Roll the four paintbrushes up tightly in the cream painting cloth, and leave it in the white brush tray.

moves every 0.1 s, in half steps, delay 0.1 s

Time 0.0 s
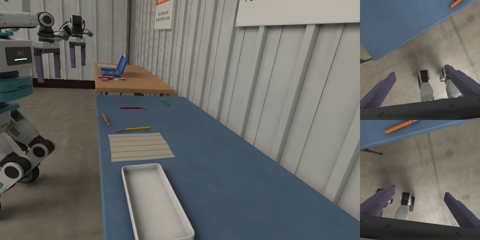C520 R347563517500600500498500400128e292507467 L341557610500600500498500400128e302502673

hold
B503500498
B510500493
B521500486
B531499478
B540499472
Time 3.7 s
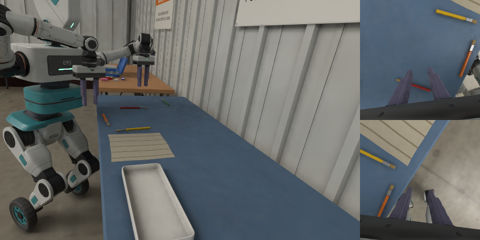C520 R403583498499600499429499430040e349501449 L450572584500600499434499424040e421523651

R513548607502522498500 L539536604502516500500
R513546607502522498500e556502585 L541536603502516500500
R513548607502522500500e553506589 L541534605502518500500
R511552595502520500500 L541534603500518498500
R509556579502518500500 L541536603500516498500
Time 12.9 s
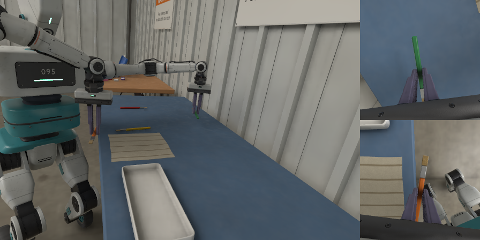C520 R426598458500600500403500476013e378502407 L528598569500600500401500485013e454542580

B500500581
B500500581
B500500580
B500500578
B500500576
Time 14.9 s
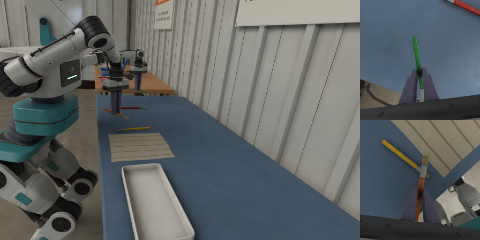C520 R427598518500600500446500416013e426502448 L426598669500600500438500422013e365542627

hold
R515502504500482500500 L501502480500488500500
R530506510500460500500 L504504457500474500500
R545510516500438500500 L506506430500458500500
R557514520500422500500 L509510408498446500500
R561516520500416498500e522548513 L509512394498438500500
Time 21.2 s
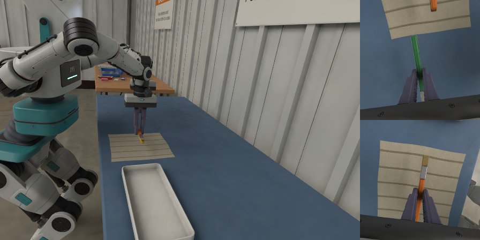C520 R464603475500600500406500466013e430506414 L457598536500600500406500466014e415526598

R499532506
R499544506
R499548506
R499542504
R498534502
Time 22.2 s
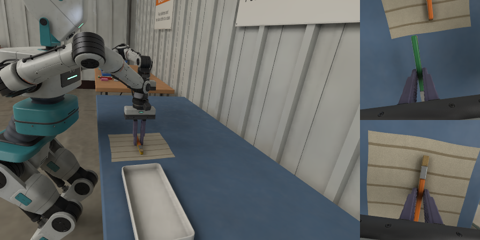C520 R464616477500600500406500466022e435515416 L457598536500600500406500466014e415526598

hold
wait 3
R500480500
R500454498 L499500496
R497428492 L499500476
R493416479 L499502452e524490466
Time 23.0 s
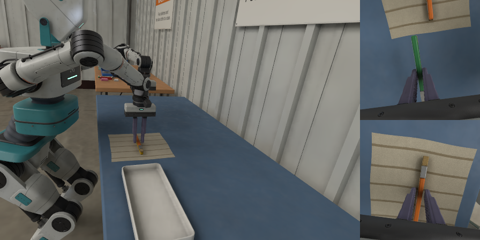C520 R464612476500600500406500466022e434513415 L457598536500600500406500466014e416526598

R486436443 L499506421e538490442
R479466412 L500508399e546492423
R475488396 L500510387e546496411
R473496395e454514403 L500508385e541498405
R471500397e451534400 L498510385e535502402
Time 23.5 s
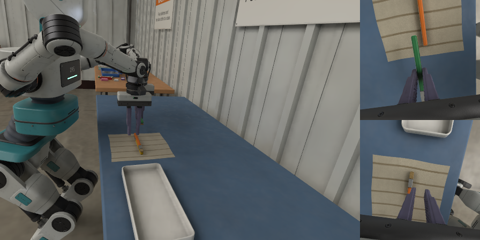C520 R459598456500600501406501466022e421508391 L457600510500600501406500466014e428524575

R473502395e448550400 L498510383e528506399
R475500392e438550408 L498508385e520508398
R475500394e434552416 L499508393e513510403
R473500397e431558427 L498506417498498500500e505510424
R476502402 L500504445e501506449
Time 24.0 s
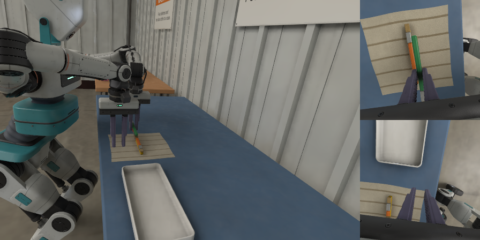C520 R451598427500600501406501466022e403523366 L456602479500600501406500466014e433526548

R481500426 L500502474
R487500449 L501500492
R494500475
hold
hold
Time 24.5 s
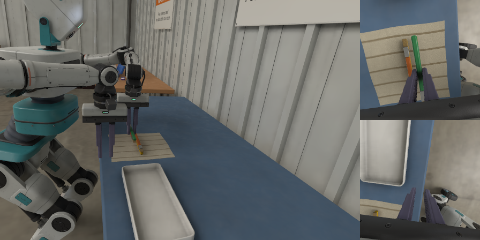C520 R448598412500600501406500466022e393529359 L456603474500600500406500465014e433527545

R500500500
L500502500
L500516500
L500532500
L500544502
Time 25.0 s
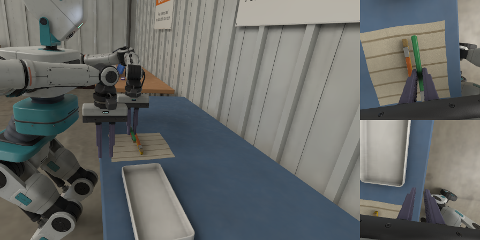C520 R448598412500600500406500466022e394529360 L456605474500600500406500465014e434529545

L500548500
L500544500
L500534500
L500518500
L500506500500500500510
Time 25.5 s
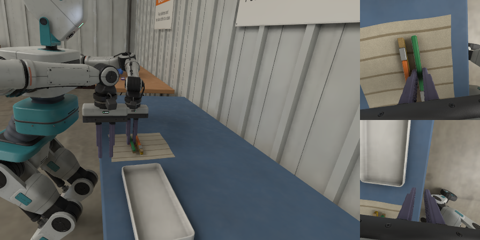C520 R448598412500600500406500466022e394529360 L456616474500600500406500465014e435534544

L500502500500500500509
hold
hold
hold
hold
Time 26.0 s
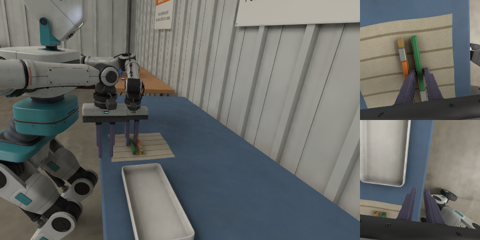C520 R448598412500600500406500466022e394529360 L456617474500600500406500465023e435534544

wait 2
L500484500
L500466500e496476501
L500460500
L502466502500500500523
L515480506
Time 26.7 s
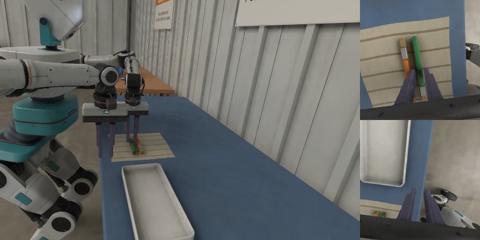C520 R448598412500600500406500466022e394529360 L456610474500600500406500465023e434530545

L526494510500500500540
L519500507500500500540
L508500503500500500525
L500500500
L500504498
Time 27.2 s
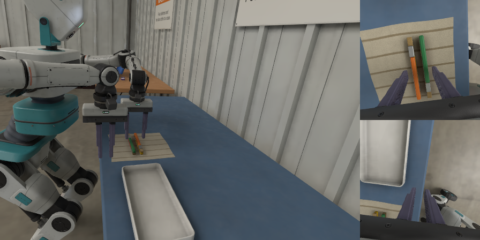C520 R448598412500600500406500466022e394529360 L460608475500600500406500465063e434531545

L500518498
L500532500
L500536500
L500534500500500500461
L500520500
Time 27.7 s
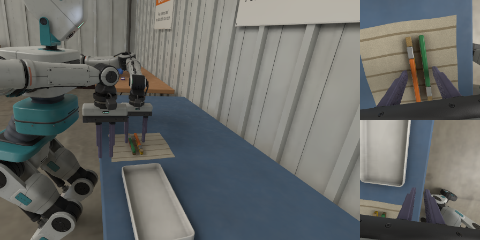C520 R448598412500600500406500466022e394529360 L460614475499600500406499465064e435534545

L500508500
hold
hold
hold
hold
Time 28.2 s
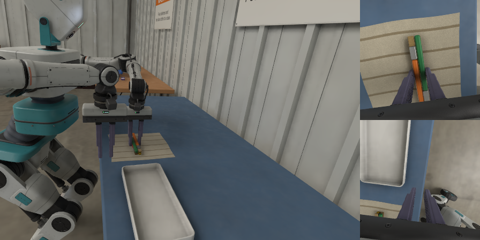C520 R448598412500600500406500466022e394529360 L460617475500600500406500465028e435535545

hold
L500500500500500500514
hold
hold
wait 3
R499502510 L500488500
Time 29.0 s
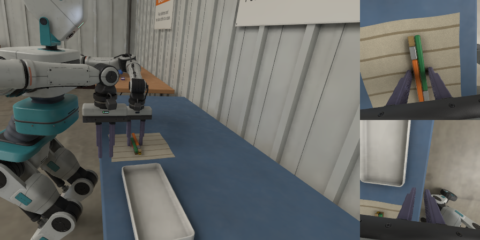C520 R448598412500600500406500466022e394529360 L460617475500600500406500465042e435535545

R500508526 L500468500e496476501
R499514551 L483456508500500500480
R498522573 L456452520
R498526589 L432464532
R498526597e569468557 L415488540
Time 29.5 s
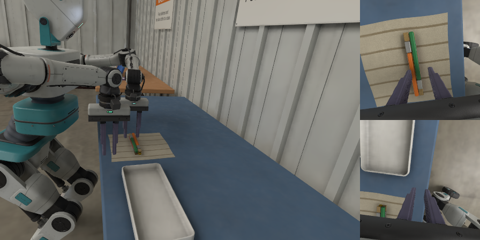C520 R447602425500600500406500466022e401525364 L454607478500600500406500465042e434529548

R497528591e565472559 L409506543e491478550
R497530577 L415514540
R500536557 L434522532
R501542532 L460536520
R500542512 L481544509
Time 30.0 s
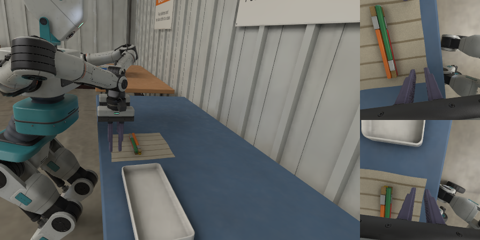C520 R447611446500600499406500466022e418520379 L433610488501600500406500465022e432524561

R500538502 L494544501
R500528500 L498530498
L500514500
R500504500500500500497
R500504500500500500490
R500504500500500500490
R500504500500500500490
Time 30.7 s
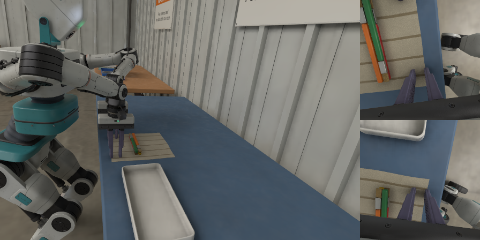C520 R447617446500600500406500466022e421523381 L431617489500600500406500465022e433529561

hold
R500504498500498500509
hold
R500504498500500500500
hold
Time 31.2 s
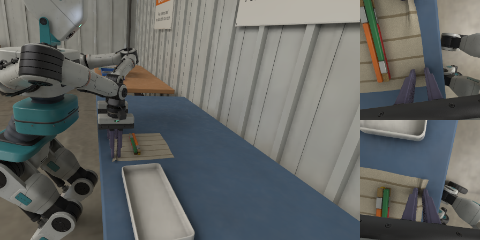C520 R447617446500600500406500465013e421523381 L431617489500600500406500465022e433529561

hold
hold
hold
R508504501500500500490 L509504505500500500490
R515504504500500500490 L515504506500500500490
R511504505500500500490 L513504506502500500490
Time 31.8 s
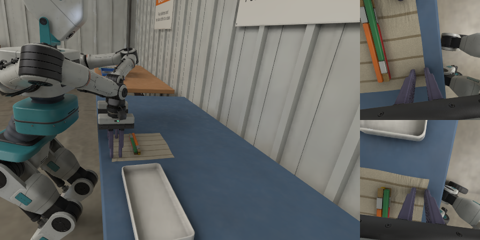C520 R447617447500600500406500466022e421523381 L432617489500600500406500465023e433529561

R504504501
R502504500500500500494
R502504500500500500494
R500504498500500500494
R500504498 L502504502500500500492
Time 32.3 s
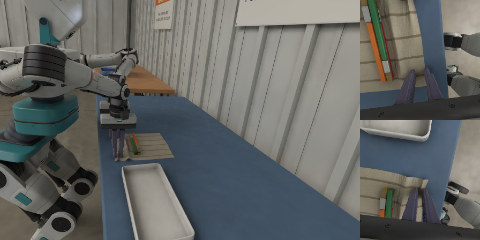C520 R449617447500600500406500465012e422524382 L433617489500600500406500465013e433529561

L502504500500500500494
R500504498500500500495 L500504500500500500494
L500504500500500500494
L500504502500500500495
hold
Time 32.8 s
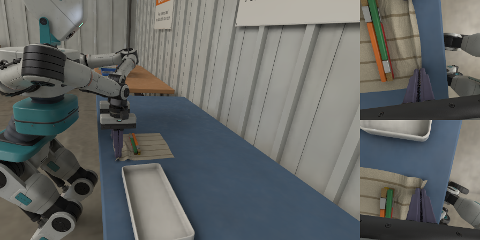C520 R449617447501600500406501465002e422524382 L433617489500600500406500465002e433529562

hold
R510486503499500504500e503488510 L511486505500502502500
R521468507 L521468509501502504500
R532456512497500507500 L534456511499500506500e493484519
R540454512495500509500 L540454514497500508500e493488521
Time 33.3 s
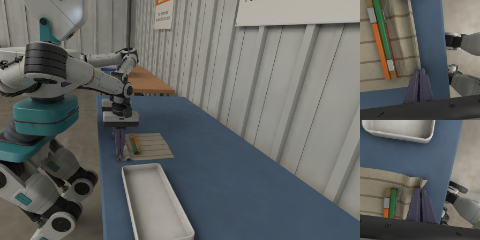C520 R452613448498600499406498465002e424521385 L436613491498600499406498466002e432527564

R549460515494500515500 L547460518494500515500e495502525
R551470519493500519500 L551470519493500519500
R553484521493500519500 L553484521493500521500
R555496518493500519500 L555496520493500521500
R549508515493500519500 L549510517493500519500
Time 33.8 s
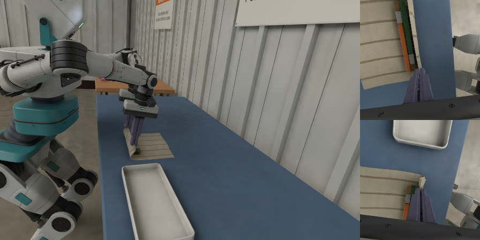C520 R464605453483598494408482466002e432521398 L449604495483598494408482466002e432530568

R540520514493500519500 L538520513493500519500
R530528510492500517500 L525528509494500517500
R519532505492500515500 L517532506494500515500
R510532503495500511500 L511532505496500513500
R506530501497500507500 L507530503497498508500
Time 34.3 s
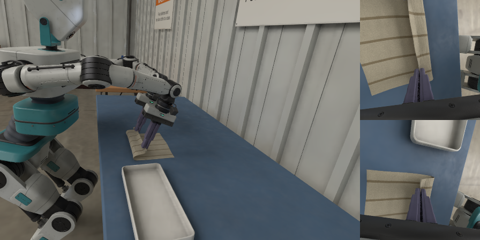C520 R474611456464592487413462468002e441533420 L458611499464592487413462469002e434542564

R504518499 L502520500
R502508500498500502511 L502508500500500500511
R504508499 L502508502
R506508501 L505510503
L504506501
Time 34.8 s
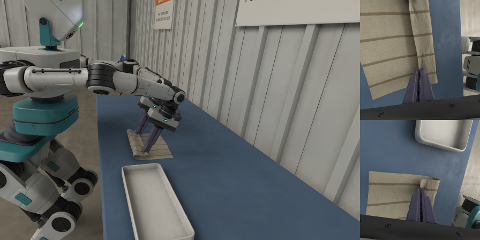C520 R475614457461591486415459468002e442536423 L459614499461591486414459469013e435544563

hold
hold
hold
hold
hold
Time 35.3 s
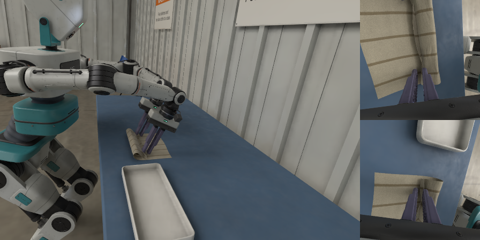C520 R475614457461591486415459468013e442536423 L460614499462591486414459469013e435544563

hold
hold
R508484503503500493500 L507486503503500493500e500478500
R517472508504500487509 L517472506504500487509
R534472511507502479500 L534470511507500479500
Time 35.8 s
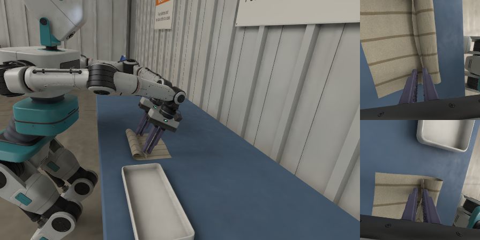C520 R476613457463592486414461468013e442535423 L461613500463592487414461468013e435542563

R551484519512500470500 L553482519510500470500
R568496525515500462500 L570496524513500464500
R575508528514500460500e493484481 L577508528515500462500e496474499
R560520522512500470500 L560522522512500470500
R536528513508500483500 L538530513507500481500
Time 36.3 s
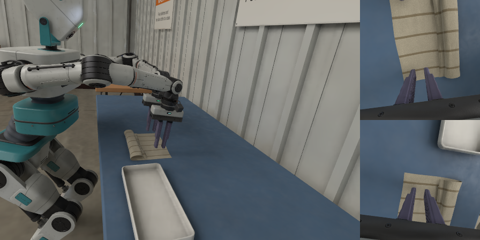C520 R493611463495600498406494465022e440529417 L478610506494600498406494465022e434534564

R517534506503500492500 L519534507
R506534501 L504532501
R500520502 L500522500
R500506500
hold
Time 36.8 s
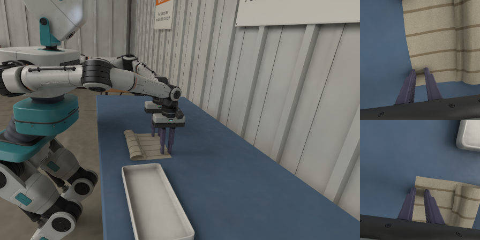C520 R496617464500600500406500465022e441532417 L481617507500600500406500465022e434537564

hold
R492504497500500500490 L492504497500500500490
R485504494500500500490 L485504494500500500490
R487504494500500502490 L487504496500500500490
R495504497500500502494
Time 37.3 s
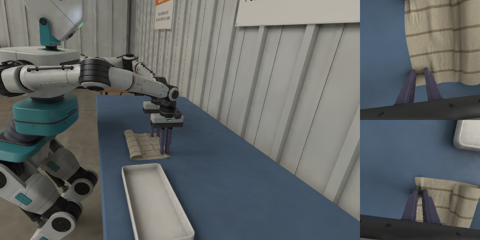C520 R494617464500600500406500465012e440531415 L479617506501600500406501465012e434536565

R498504500500500500494 L498504502500500502494
L498504502500500502494
R500504500500500502495 L498504500500500500494
hold
L500504500500500502495
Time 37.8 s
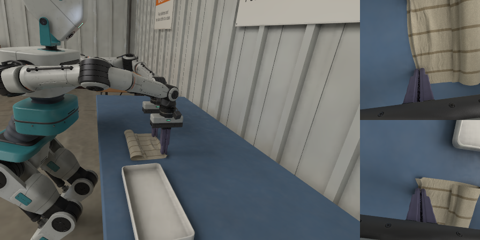C520 R494617464500600500406500465002e440531415 L479617506501600500406501465002e434536565

hold
hold
R489482495500500498500 L490482497500500500500
R479460491 L477462493502500498500
R470442490501500496500 L468442488501500496500e491458509
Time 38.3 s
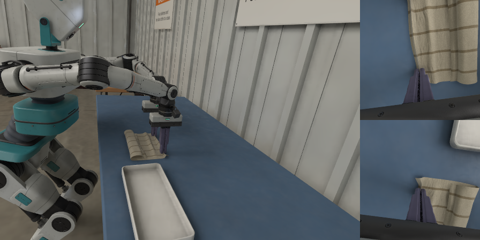C520 R492613463501600500406501465002e438528412 L477613505501600500406501465002e433534566

R464440487 L464440487501500496500e489454508
R455446484501500496500 L455446484501500496500e489460508
R447456481503500495500 L445456482503500495500e489464506
R440468478503500493500 L438466478503500493500e490466501
R436476477503500493500 L436476477503500493500e490468497
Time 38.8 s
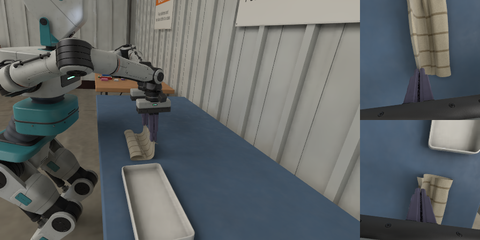C520 R480600459506600502406507465002e432519401 L465600501506600502406507465002e431524568

R434484475503500493500e456476446 L434484475503500493500
R434490475503500493500 L434490475503500493500
R434504477503500492500 L434502477503500492500
R438518476503500492500 L438518476503500492500
R449524479503500492500 L449526481503500492500
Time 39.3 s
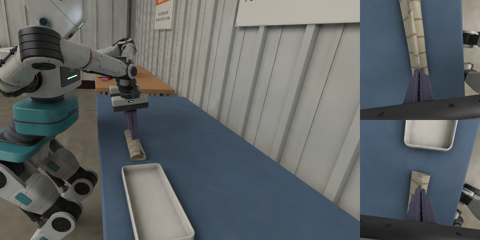C520 R461599451516599506408517466002e418515382 L445599494516599505408517466002e429516563

R460530486503500493500 L458530486503500493500
R468532490501500496500 L468532488503500495500
R475534491502500498500 L475536491501500496500
R481538493501500496500 L481538493501502496500e505504475
R485540494501500496500 L487540494501502496500
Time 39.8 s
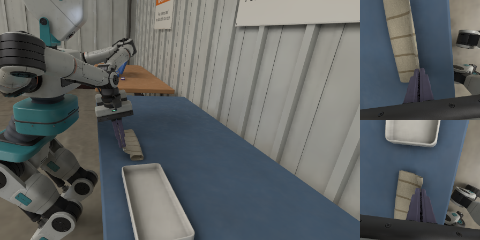C520 R452608448521597508409523466002e414519376 L437608491521597508409522466002e430517556

R492540497501500496500e504532487 L492538497501500496500
R498536498501500496500e505532489 L496536499501500496500
R500520500501500496500e501516494 L500522500
R500506500500500498511 L500508500500500498511
hold
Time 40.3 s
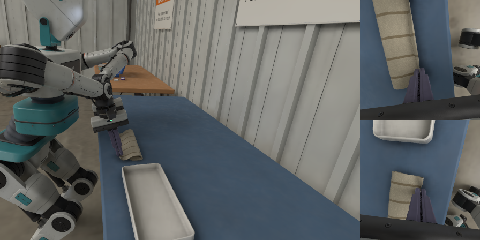C520 R451616448524597509409526466002e415524374 L436616490524597509409526467002e431520552

R500502500
hold
R500500500
hold
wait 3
R498480498499500504500 L496480499499500504500
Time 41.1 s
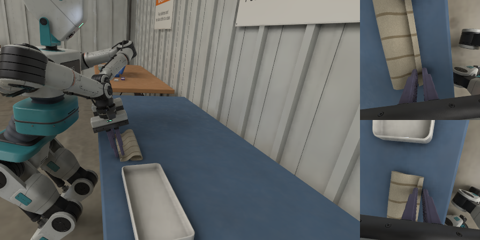C520 R451616448524597509409526466013e415524374 L435616490524597509409526467013e431520552

R493458497497500510500 L493458497495500511500
R500450500491502523500 L498446502491500523500
R510450511486500532540 L506446513489500534527
R520460544490500528540 L508450545490500530500
R527476573495500519540 L503456578494500517500
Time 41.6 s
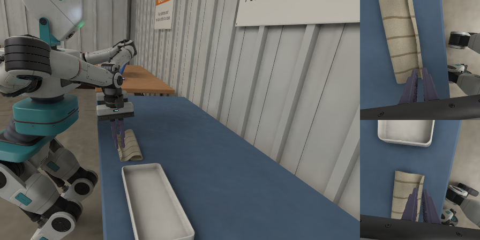C520 R452604450506600502406507466013e421518384 L436603492505600502406505466013e429520567

R530490595497500508540e558484599 L498460599e460490603
R530498601498500502540e550488598 L495464610500500502500e448488604
R522502582500500500522e535498576 L494468612e442496601
R516502556 L495470606e438504592
R510502527 L496476583e447506570
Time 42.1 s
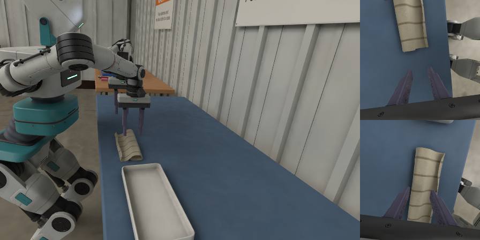C520 R458602471499600499406499465053e432516404 L435594518500600499406500466040e418519591

R503500508 L496484557e464504544
L498492529
hold
hold
hold
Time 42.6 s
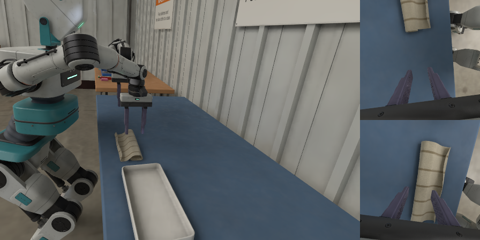C520 R459602475500600500406500466058e433516408 L434590531500600500406500466040e409520603

hold
hold
R493516497
R487532494
R487542494
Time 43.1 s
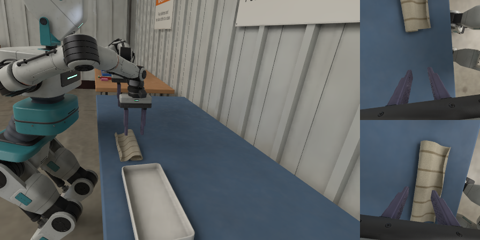C520 R458606474500600500406500466058e433517407 L434590531500600500406500466040e409520602

R493546497
R496544499
R498536500500500500472
R500522502
hold
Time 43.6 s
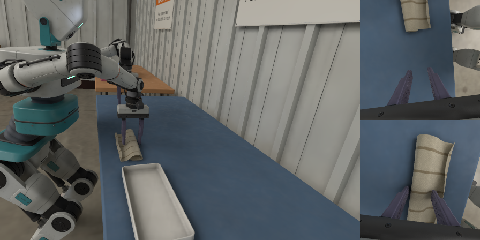C520 R457616474500600500406500466058e435521407 L434590531500600500406500466040e409520602

hold
hold
hold
R500502498
hold
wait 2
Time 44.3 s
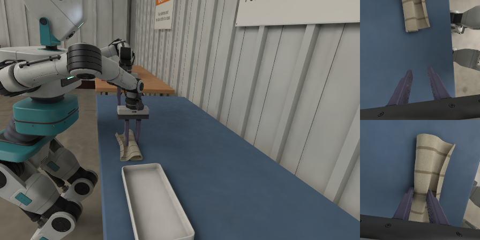C520 R457616474500600500406500466032e435522407 L434590531500600500406500466040e409520602

R500476500
R502446498
R505418491500500500496
R511404476500500500509e472458476
R525430446e470474456
